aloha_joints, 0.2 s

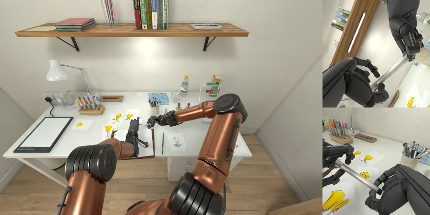R joints 82 52 51 112 20 -7 -35, 477 -368 117, 31 62 -73, 82 -55 -12, 1, tips 15 27 90, 16 44 91, 5 37 55, -9 35 48. L joints -44 84 -7 82 2 -61 -20, 523 -318 152, 67 -42 -62, -36 54 -76, 7, tips 16 -24 91, 19 -50 92, 5 -38 53, -8 -36 47. Torso joints 134. Camera 39 -59 769, 52 -52 -68, -71 -71 0
[-0.766, 1.468, -0.130, 1.439, 0.042, -1.065, -0.356, 0.09, 0.016, -0.024, 0.091, 0.019, -0.050, 0.092, 0.005, -0.038, 0.053, -0.008, -0.036, 0.047, 1.423, 0.902, 0.887, 1.953, 0.344, -0.115, -0.603, 0.02, 0.015, 0.027, 0.090, 0.016, 0.044, 0.091, 0.005, 0.037, 0.055, -0.009, 0.035, 0.048, 0.134]

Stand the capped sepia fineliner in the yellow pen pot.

[-0.766, 1.468, -0.130, 1.438, 0.042, -1.065, -0.356, 0.24, 0.015, -0.016, 0.091, 0.015, -0.059, 0.092, 0.005, -0.036, 0.059, -0.008, -0.035, 0.051, 1.423, 0.902, 0.887, 1.954, 0.344, -0.115, -0.603, 0.00, 0.014, 0.030, 0.088, 0.017, 0.039, 0.089, 0.005, 0.038, 0.053, -0.009, 0.035, 0.048, 0.134]
